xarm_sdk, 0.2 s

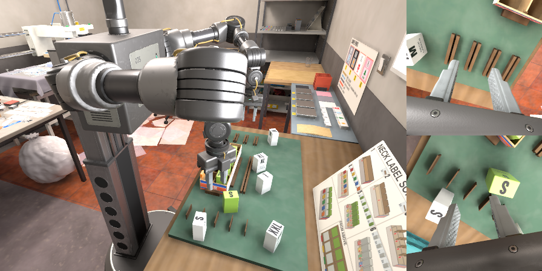R 392 -185 164, 1 0 -100, 71 71 1, 42. L 474 295 166, 1 1 -100, -100 1 -1, 42. Base. Camera 466 -703 648, -19 84 -51, 98 21 -1
right.set_servo_cartesian([392.1, -184.7, 164.2, 179.6, 0.5, 135.0])
right.set_gripper_position(326)
left.set_servo_cartesian([473.6, 294.6, 166.0, -179.6, 0.3, -90.3])
left.set_gripper_position(326)
base.move(0.0, 0.0, 0.0)

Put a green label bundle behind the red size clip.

right.set_servo_cartesian([400.3, -181.6, 160.8, 180.2, 0.2, 135.0])
left.set_servo_cartesian([481.6, 297.6, 160.3, -180.2, 0.1, -90.3])
base.move(0.9, 0.0, 0.2)
